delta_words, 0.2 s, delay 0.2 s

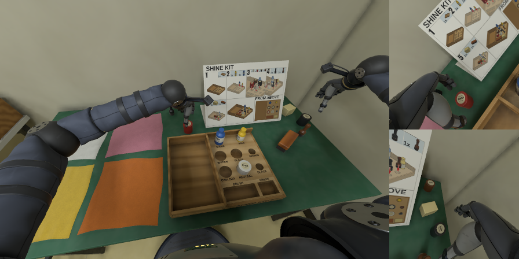R 560 382 501, 0 100 0, 47 0 88, 96, tips 15 -12 123, 21 106 124, 4 106 125, -13 107 122, -28 104 102. L -27 424 445, 0 100 1, -20 1 -98, 68, tips 15 -5 124, 24 -88 125, 7 -88 125, -10 -40 66, -21 -39 59. Base. Head -12 49. Camera 544, 0 75 66, 100 0 0

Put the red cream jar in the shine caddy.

R right 0 L left 7 down 42 away 28 ccw 4 close 1t500500500i500500500m500500500r500500499l500500500
